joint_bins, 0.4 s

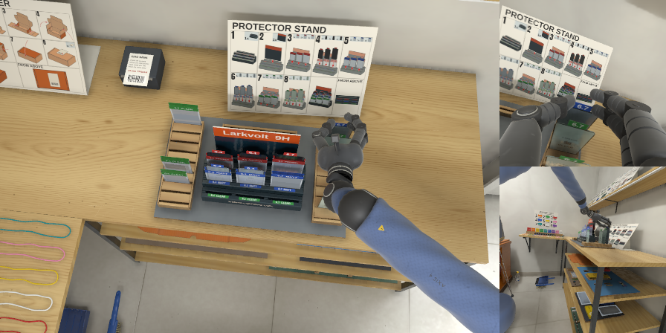R joints 120 38 -124 96 -41 -38 -139, 1079 -283 1062, 90 -13 -41, -2 -97 26, 26, tips 0 -24 176, 15 22 177, -15 26 178. Torso joints 534. Base. Camera 518 -47 2200, 36 0 -93, 1 -100 0

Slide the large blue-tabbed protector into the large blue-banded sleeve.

143 124 134 121 112 145 131 18 128 128 128 128 128 128 128 129 128 128 128 128 128
